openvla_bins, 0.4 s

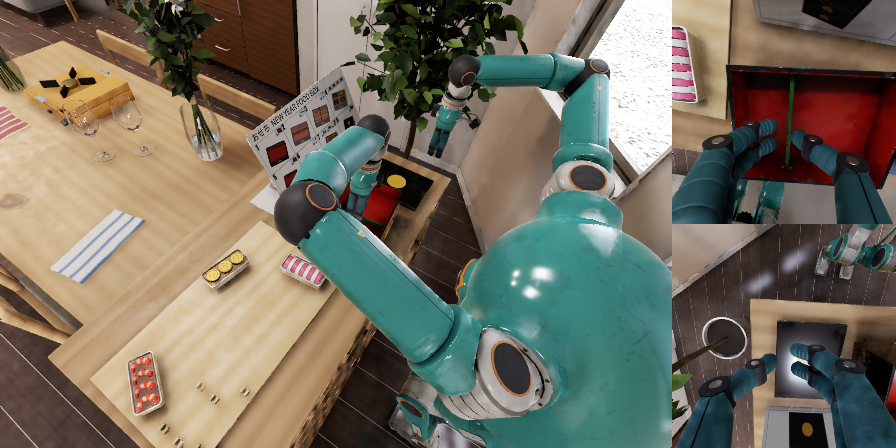R 296 -219 984, -4 61 79, -44 70 -57, 13, tips 0 -16 145, 12 15 147, -12 15 147. L 61 -36 864, -5 64 76, 43 -67 60, 14, tips 0 16 145, 12 -15 147, -12 -15 147. Base. Camera 777, 4 -61 -79

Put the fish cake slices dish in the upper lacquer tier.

128 128 128 128 128 128 26 128 128 128 128 128 128 128 128 128 94 143 96 129 131 129 60 128 133 128 128 122 128 128 123 128 128 128 128
